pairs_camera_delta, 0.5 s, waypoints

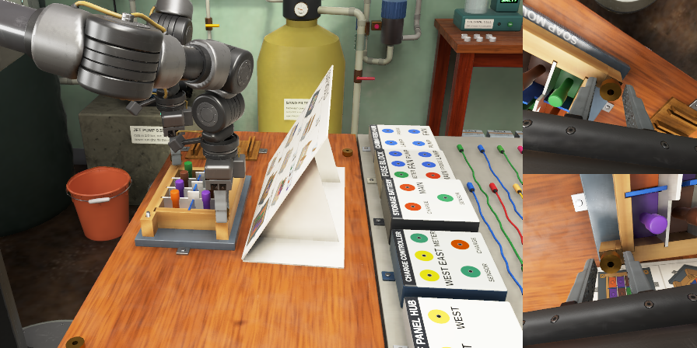R -75 70 1067, 0 89 45, 2 -45 89, 37. L -200 -43 1294, 2 89 46, -20 -44 87, 37. Base. Camera 624, -2 -89 -45

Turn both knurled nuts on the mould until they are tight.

R: position x=+0 y=+0 z=+0 rotation rx=-0.9 ry=-54.9 rz=-28.1 | L: position x=+1 y=+0 z=+1 rotation rx=-1.0 ry=-55.0 rz=-28.0 | base forward=+0 left=+0 turn_left=+0.0
